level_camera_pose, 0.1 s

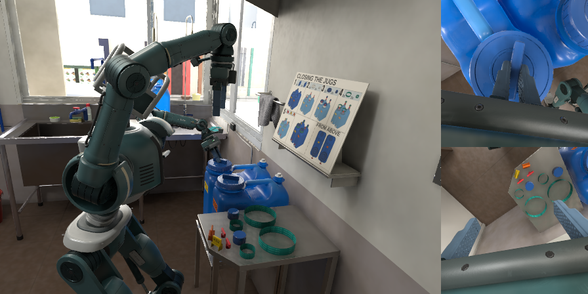R 6 166 864, 0 100 0, 14 0 99, 110. L 26 554 1436, 51 81 -28, -49 1 -87, 13. Base. Camera 1482, 2 32 95, 100 -6 0
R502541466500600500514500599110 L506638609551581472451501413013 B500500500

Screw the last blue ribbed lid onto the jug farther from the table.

L507640608547582468443501418028
